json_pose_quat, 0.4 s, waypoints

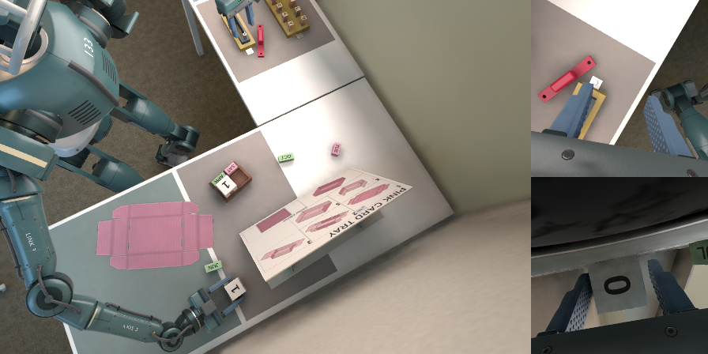R 591 -356 22, 55 74 -39, -81 59 0, 59. L 362 390 174, 21 -12 -97, -47 -88 1, 55. Base. Camera 645 -261 1038, -7 25 -97, 95 32 1
{"right": {"position": [0.591, -0.356, 0.022], "rotation": [0.492, -0.377, 0.744, 0.248], "gripper": 0.059}, "left": {"position": [0.362, 0.390, 0.174], "rotation": [0.033, 0.963, -0.241, 0.115], "gripper": 0.055}, "base": [0.000, 0.000, 0.000]}

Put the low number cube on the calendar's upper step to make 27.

{"right": {"position": [0.591, -0.355, 0.022], "rotation": [0.489, -0.384, 0.744, 0.247], "gripper": 0.038}, "left": {"position": [0.362, 0.390, 0.175], "rotation": [0.029, 0.963, -0.242, 0.116]}, "base": [0.000, 0.000, 0.001]}
